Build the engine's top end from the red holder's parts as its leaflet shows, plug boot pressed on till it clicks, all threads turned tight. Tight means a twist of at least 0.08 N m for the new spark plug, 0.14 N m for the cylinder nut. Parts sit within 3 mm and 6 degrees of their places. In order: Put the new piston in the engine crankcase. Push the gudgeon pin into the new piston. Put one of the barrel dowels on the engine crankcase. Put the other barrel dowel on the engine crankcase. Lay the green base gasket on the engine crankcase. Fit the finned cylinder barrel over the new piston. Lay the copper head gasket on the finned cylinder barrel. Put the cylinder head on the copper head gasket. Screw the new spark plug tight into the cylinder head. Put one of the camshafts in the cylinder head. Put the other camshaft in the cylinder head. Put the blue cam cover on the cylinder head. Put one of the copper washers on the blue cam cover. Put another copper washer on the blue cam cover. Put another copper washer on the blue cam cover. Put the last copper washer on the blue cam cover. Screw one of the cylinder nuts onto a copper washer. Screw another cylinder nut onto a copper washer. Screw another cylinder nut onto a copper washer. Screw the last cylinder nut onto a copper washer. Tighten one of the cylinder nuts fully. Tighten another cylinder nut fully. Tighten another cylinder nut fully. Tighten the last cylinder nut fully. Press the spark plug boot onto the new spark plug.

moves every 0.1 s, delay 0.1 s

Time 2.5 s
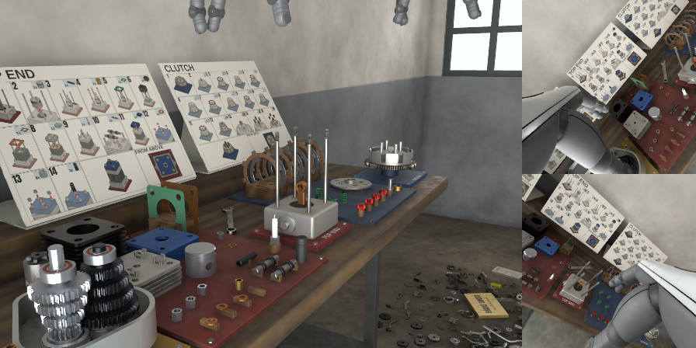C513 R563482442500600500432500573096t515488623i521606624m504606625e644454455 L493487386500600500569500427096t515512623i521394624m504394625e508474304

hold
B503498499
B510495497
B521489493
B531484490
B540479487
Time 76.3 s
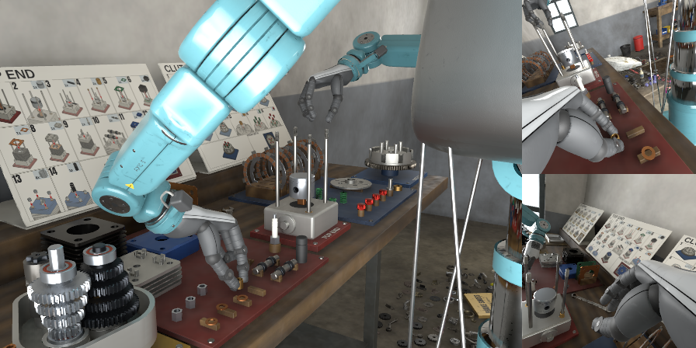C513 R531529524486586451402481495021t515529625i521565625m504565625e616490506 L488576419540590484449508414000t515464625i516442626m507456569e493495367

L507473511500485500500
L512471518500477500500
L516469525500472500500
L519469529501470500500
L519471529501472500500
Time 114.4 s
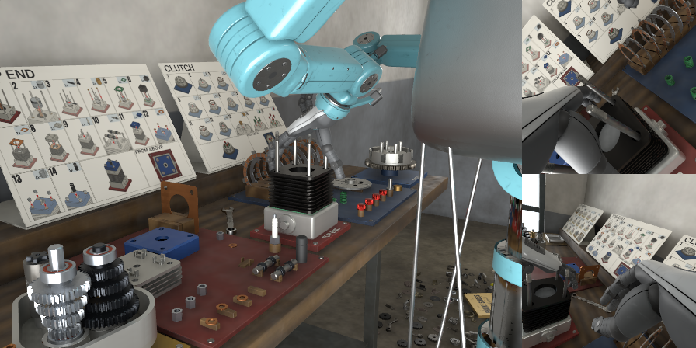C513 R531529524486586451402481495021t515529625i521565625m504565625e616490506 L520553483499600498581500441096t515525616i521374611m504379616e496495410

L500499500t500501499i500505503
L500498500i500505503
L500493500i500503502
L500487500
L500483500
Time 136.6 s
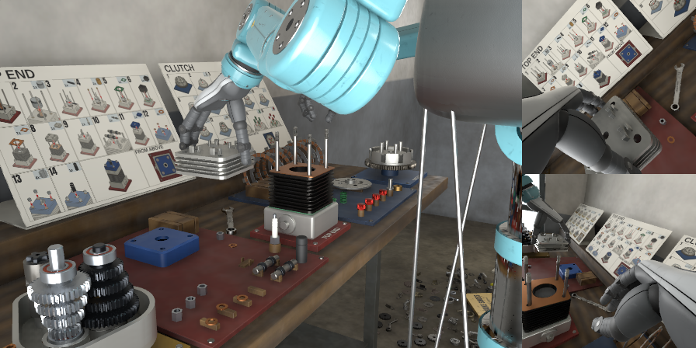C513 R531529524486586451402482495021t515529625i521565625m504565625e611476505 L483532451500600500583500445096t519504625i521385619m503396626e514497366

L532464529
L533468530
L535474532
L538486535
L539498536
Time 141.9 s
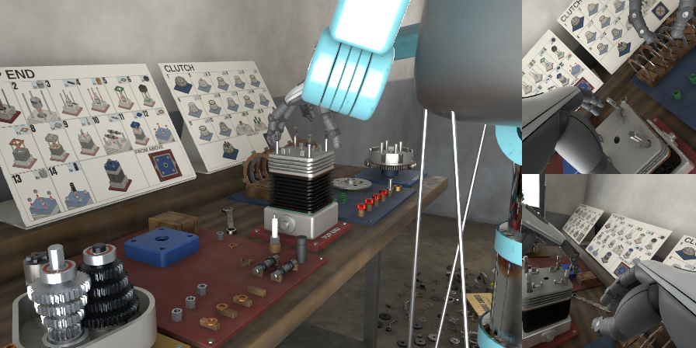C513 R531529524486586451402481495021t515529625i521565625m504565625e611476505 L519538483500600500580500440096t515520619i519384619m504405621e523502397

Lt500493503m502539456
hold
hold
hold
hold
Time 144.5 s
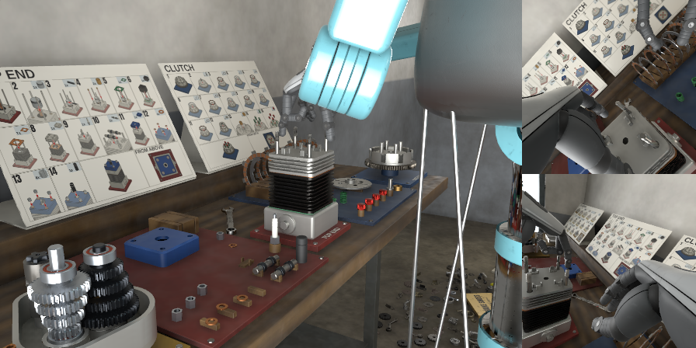C513 R531529524486586451402481495021t515529625i521565625m504565625e611476505 L517530480500600500580500440059t516506624i515408625m506457574e521502396

L481483465t500487500i500512500e483497472
L479496461499499500500t500488500i500511500e482495463
L481517466499498500500t500488500i500510500e490495460
L486535474t500488500i500512500e497496463
L490545481500498500500t500489500i500513500e502498469
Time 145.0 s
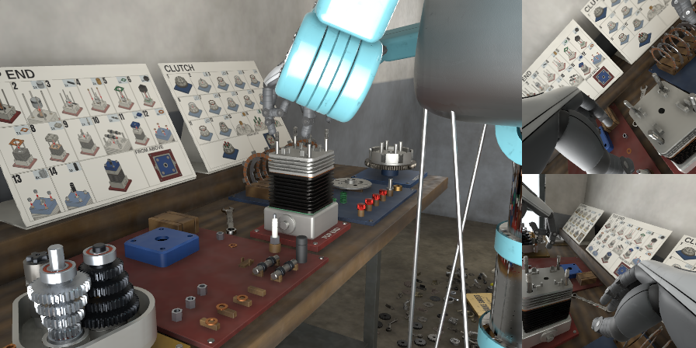C513 R531529524486586451402481495021t515529625i521565625m504565625e611476505 L508533462500600500582500442032t516488625i515425626m506457574e515500377

L492547485t500490500i500506500e504498477
L493544487500499500500t500491500i500506500e504498483
L494540488500499500500t500490500e504499487
L495533490t500490498i501515496m500500499
L496524493500499500500t500499500i500501500m500500501
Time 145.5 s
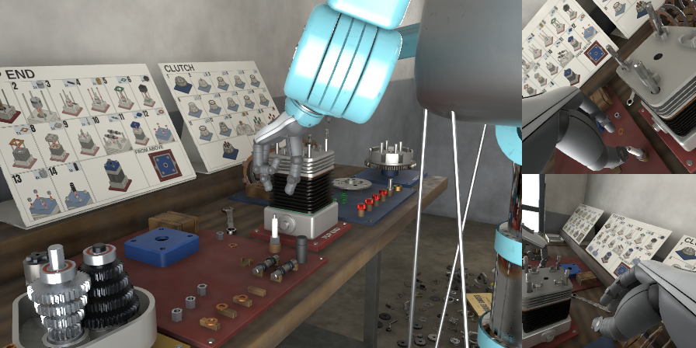C513 R531529524486586451402481495021t515529625i521565625m504565625e611476505 L504555455500600500583499444011t516473624i516437625m506457574e517499369

L498513496t500499500i499500500
Li499494502m500500501
hold
Lt500499500i500498500
L500502500
L500512501
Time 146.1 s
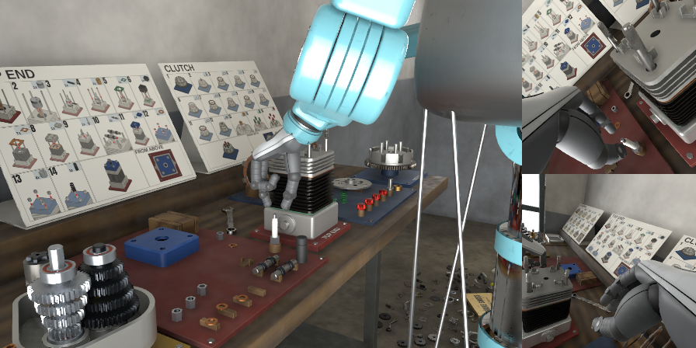C513 R531529524486586451402481495021t515529625i521565625m504565625e611476505 L504559454500600500583499445011t516472624i515436625m506457575e518499368

L500523501
L500526501
L500522500
L500512500
L500504500
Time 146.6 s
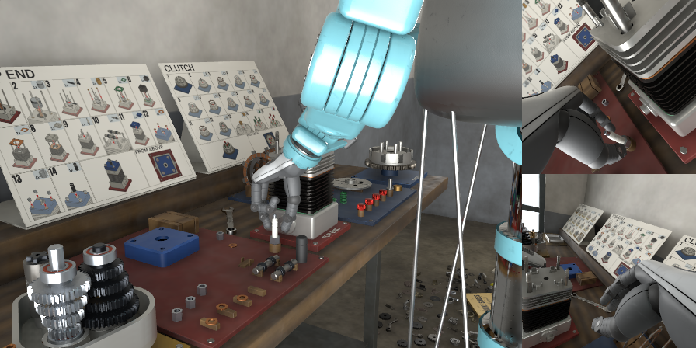C513 R531529524486586451402481495021t515529625i521565625m504565625e611476505 L503569455500600500583499445011t516472624i515436625m506457575e521501370

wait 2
Lt500497500i500503500
Lt499495500i500505500
hold
Lt500496500i501505500
Lt500496500i501505500
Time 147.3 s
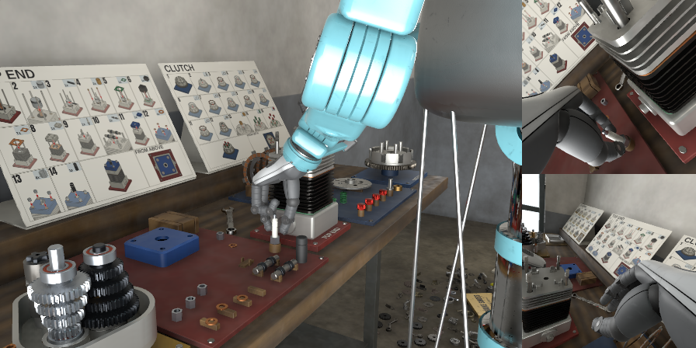C513 R531529524486586451402481495021t515529625i521565625m504565625e611476505 L503570455500600500583499445004t515467624i516440626m506457575e521501370

Lt500496500i500505500
Lt500496500i500504500
Lt500497499i500504499m500500499
Lt501491497i502510496m500500497
Lt502486494i503516493
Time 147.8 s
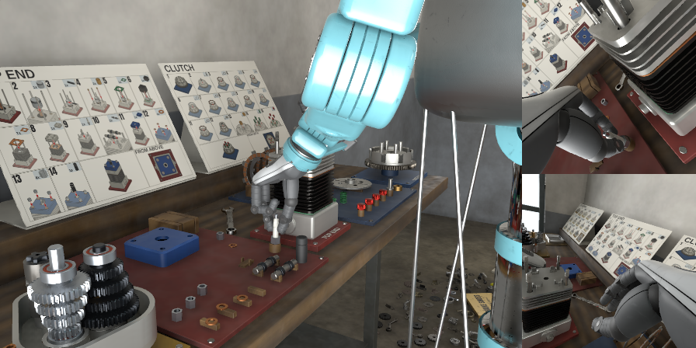C513 R531529524486586451402481495021t515529625i521565625m504565625e611476505 L503570455500600500583500445000t515465625i516443626m506457574e521501370

Lt502485494m500500497
Lt502484494i503515494m500500497
Lm500500497
Li502515494m500500497
Lt502485495m500500497
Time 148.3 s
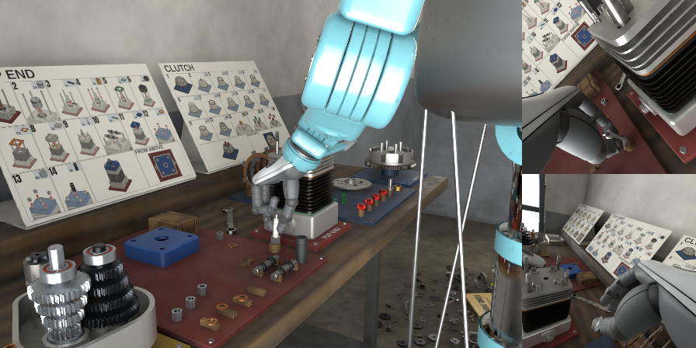C513 R531529524486586451402481495021t515529625i521565625m504565625e611476505 L503570455500600500583500445000t515464624i518445625m506457569e521501370

L500498500t501489497i500511496m500500497
L500487500t501492498i501508498m500500497
L500473500500498500500m500500497e493497495
L500461500500495500500m500500497e494497497
L500453500500492500500t501490497i502510496m500499498e497499500
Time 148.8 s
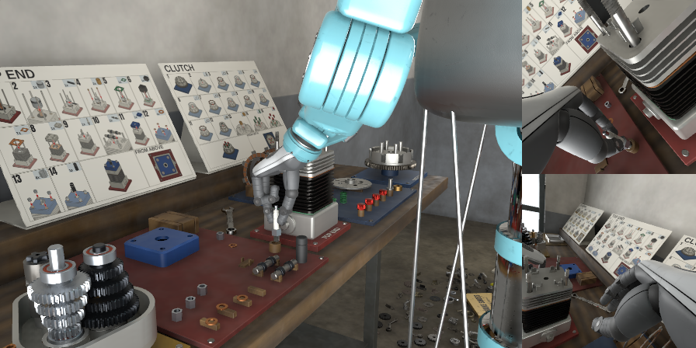C513 R531529524486586451402481495021t515529625i521565625m504565625e611476505 L503562455500600500585500447000t515464624i516444626m506456565e519500369

L500448502500491500500t501489496i502512495m500499498e500501506
L502447505499490500500t501487496i502513495e502504515
L506448513499489500500t501486495i502514494e505507529
L510453522499489500500t502485495i503516494
L515461532500489500500
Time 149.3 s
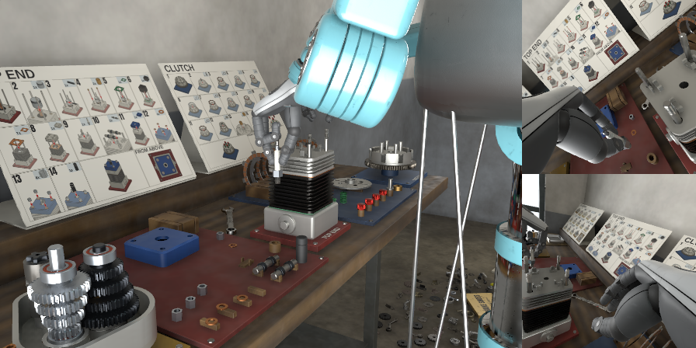C513 R531529524486586451402481495021t515529625i521565625m504565625e611476505 L505534458501600500593499463000t515464624i516445625m506455563e521502380

L520471539500489500500i503515494
L521487542499489501500
L520502541499490501500
L516510532500493500500
L511512522501495500500
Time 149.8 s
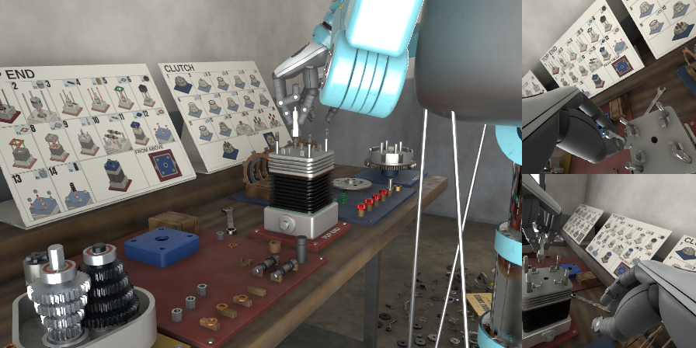C513 R531529524486586451402481495021t515529625i521565625m504565625e611476505 L515526479500600499598500482000t515464624i517445626m506455563e532502407

L506509511
hold
hold
hold
L500500500
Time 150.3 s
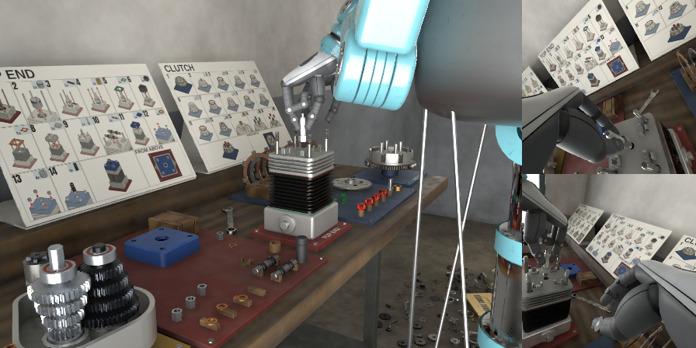C513 R531529524486586451402481495021t515529625i521565625m504565625e611476505 L517529483500600500599500485000t515464624i517445626m506455563e534502409

hold
L499501499501500500500
L498503499
L498505499501499500500e496501497
L499506500
L500506500
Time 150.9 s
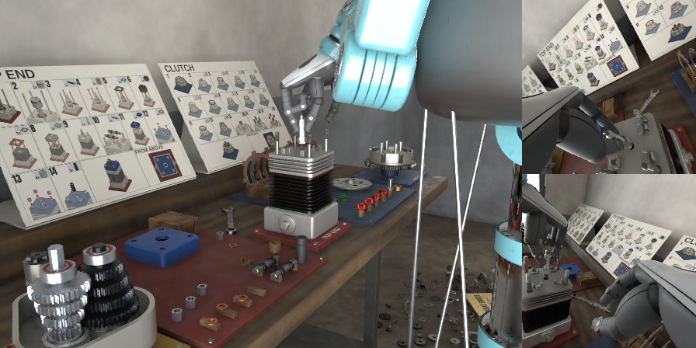C513 R531529524486586451402481495021t515529625i521565625m504565625e611476505 L517530483500600501599500485000t515464624i517445626m506455563e533502408

L500505500
L500505500
L500505500
L500504500
hold
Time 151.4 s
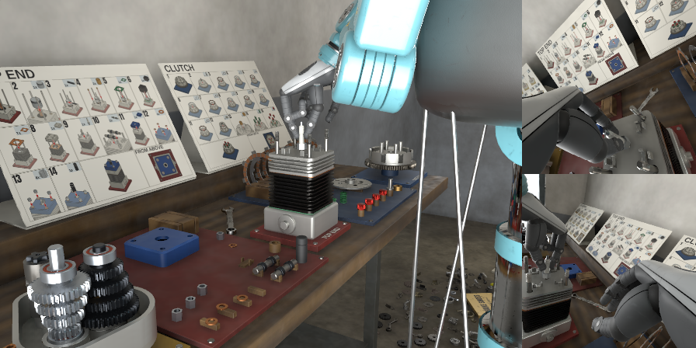C513 R531529524486586451402481495021t515529625i521565625m504565625e611476505 L517533483500600501599500486000t515464624i517445626m506455563e533502408

hold
L501500500499504500500
L502500501498509500500
L502500501499517500500
L501500500500526500500
